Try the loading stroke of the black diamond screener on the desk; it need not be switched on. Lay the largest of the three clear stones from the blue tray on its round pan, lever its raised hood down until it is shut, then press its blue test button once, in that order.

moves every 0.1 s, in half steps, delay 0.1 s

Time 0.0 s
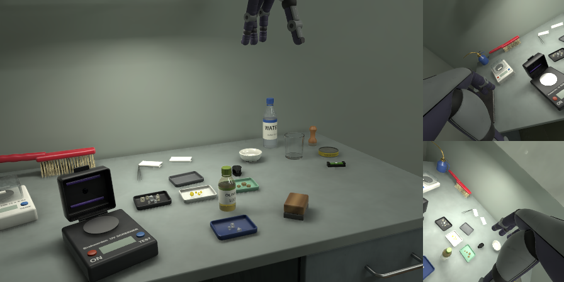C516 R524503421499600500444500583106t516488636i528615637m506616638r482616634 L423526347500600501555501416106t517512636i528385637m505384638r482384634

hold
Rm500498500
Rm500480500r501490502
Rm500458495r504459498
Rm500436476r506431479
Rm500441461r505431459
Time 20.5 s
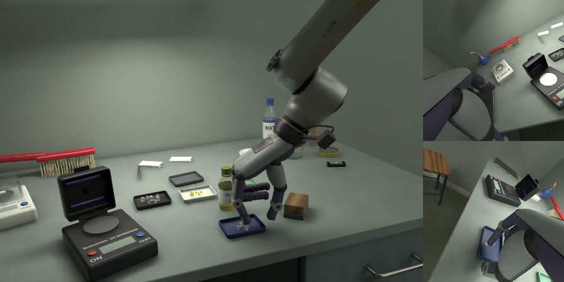C516 R515582403502600502400502495011t517528636i525574638m506536599r489531588 L423526347500600501555501416106t517512636i528385637m505384638r482384634

R499500504
R500492503i500502500
R500484500
hold
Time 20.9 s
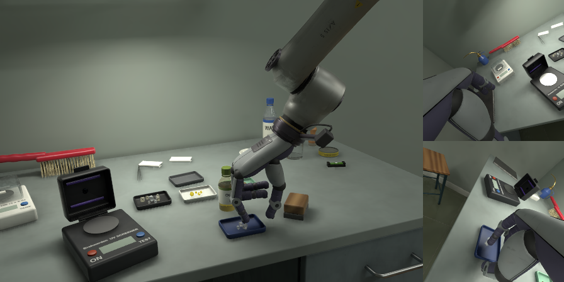C516 R514581404502600502400502495012t517528636i525576638m505536599r489531588 L423526347500600501555501416106t517512636i528385637m506384638r482384634

Ri500499500
hold
R500498500
Rt500502500i500499500
R498500499500496500500t500504500i500496500
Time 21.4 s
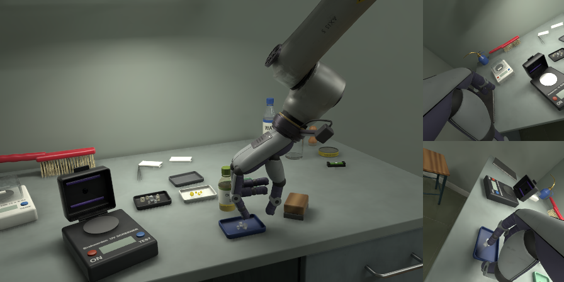C516 R514580404502600502400502495012t517528636i525575638m505536599r489530588 L423526347500600501555501416106t517512636i528385637m506384638r482384634

R498500499500488500500
R497498498500478500500t500503500i500496500
R494498498500472500500t500503500i500496500
R491500495500468500500i500496500
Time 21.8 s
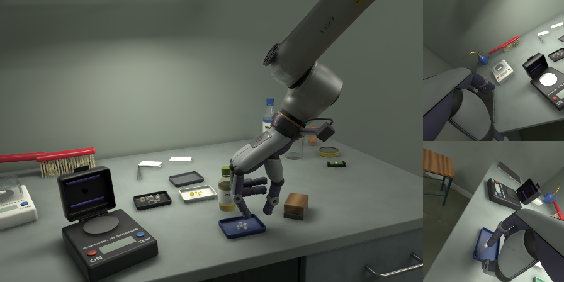C516 R514580404502600502401502486006t517531636i524571638m505536599r489530588 L423526347500600501555501416106t517512636i528385637m505384638r482384634

R492500494498466499500t500503500i500496500
R494498495498464499500t499499500i500501500
R492498497497464500500t500505499i500494498m500499498r500500499
R492498497499466502500t500501500i500499500m500500499r500500501
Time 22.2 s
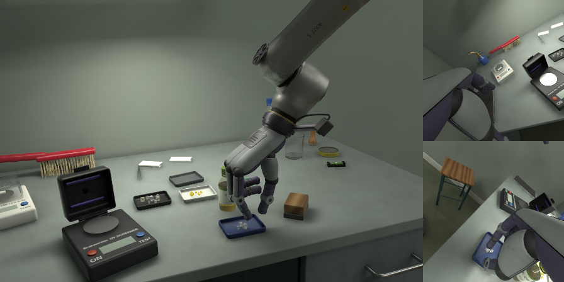C516 R512579403502600502408503462001t517534636i524567638m505536599r489531588 L423526347500600501555501416106t517512636i528385637m505384638r482384634

R494500495500468500500t500503499i500497499r500501500
R495500496500476500500t500509497i499491497m500499497r500499496
R494500498498486499500t502517494i499483493m500498495
R498498499498494499500t501515495i499486494m500498495r500499495
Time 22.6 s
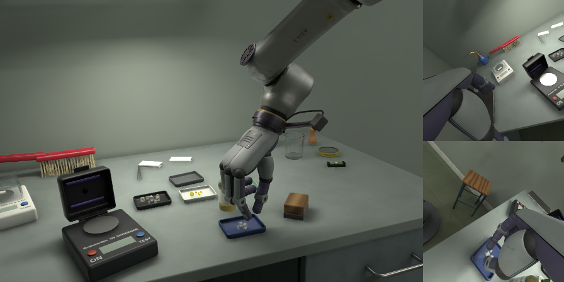C516 R511579402501600502420502440000t517540635i523560635m505536597r489530586 L423526347500600501555501416106t517512636i528385637m506384638r482384634

R500500500500498500500t499493503i501510504m500501503r500501503
Rt499493503i501509504m500500503r500501504
Rt499495502i500506503m500499499r500499500
Rt499496501i500506501m500500502r500500502
